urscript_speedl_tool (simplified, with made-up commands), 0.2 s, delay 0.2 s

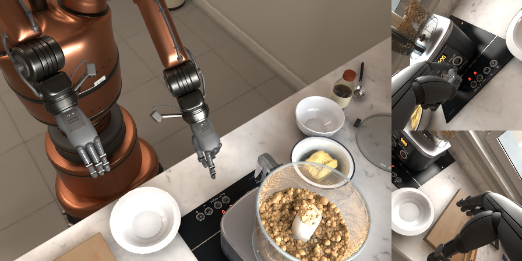R -220 674 446, 0 100 0, 58 0 -82, 81, tips 13 -10 103, 18 89 104, 3 90 105, -11 90 102. L 13 818 519, 0 100 0, -58 0 82, 0, tips 28 -66 80, 24 -92 102, 4 -34 54, -8 -31 49. Camera 939, -1 80 60, 100 1 0

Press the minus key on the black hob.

right: speedl(in_tool([0.000, 0.000, 0.000, 0.00, 0.00, 0.00]), a=5)
right: rq_move(0)
right: set_thumb([0.000, 0.000, 0.000])
right: set_index([0.000, 0.000, 0.000])
right: set_middle([0.000, 0.000, 0.000])
right: set_ring([0.000, 0.000, 0.000])
left: speedl(in_tool([-0.035, 0.021, -0.064, 0.00, 0.00, 0.00]), a=5)
left: rq_move(255)
left: set_thumb([0.000, 0.000, 0.000])
left: set_index([0.000, 0.000, 0.000])
left: set_middle([0.000, 0.000, 0.000])
left: set_ring([0.000, 0.000, 0.000])
